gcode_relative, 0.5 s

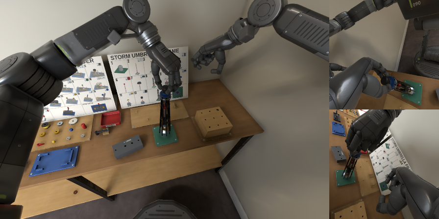R 550 -143 317, 0 0 -100, 51 86 0, 20, tips 17 22 107, 17 72 108, 7 44 74, -10 40 66, -22 39 60. L 468 6 305, 0 0 -100, 54 84 0, 19, tips 16 -30 125, 24 -63 125, 6 -65 125, -10 -42 56, -22 -42 51. Base. Head 1 44. Camera 112 0 593, 67 2 -75, 2 -100 0

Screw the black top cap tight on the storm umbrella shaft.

T1 G91 G1 X-0.1 Y1.0 Z0.2 A0.0 B0.0 C0.0 S20.6
T2 G91 G1 X-0.4 Y0.6 Z0.2 A0.0 B0.3 C52.0 S30.7
T2 M100 (thumb) -0.5 5.9 0.1
T2 M100 (index) 0.0 -5.6 0.1
T2 M100 (middle) 0.0 -5.6 0.2
T2 M100 (ring) 0.2 1.7 5.8
T2 M100 (little) 0.2 1.3 4.7
